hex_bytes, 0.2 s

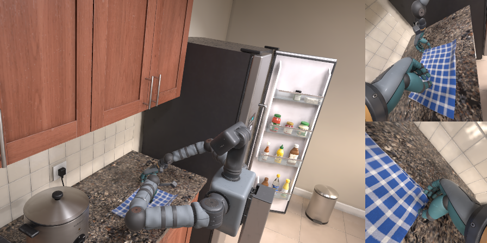R -75 960 1405, 2 100 -1, -98 2 21, 47, tips 15 15 124, 21 78 125, 4 78 125, -13 79 122, -28 80 109. L -41 862 1137, -2 100 9, 15 9 -98, 9, tips 15 -35 125, 21 -59 125, 4 -59 126, -13 -59 122, -28 -61 109. Camera 1886, 5 35 94, 99 -14 0

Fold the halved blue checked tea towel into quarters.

7E6807802807802927815800800800800800800800800800800800800800800800800800800800800800E93800800800800800800800800800800800800800800800
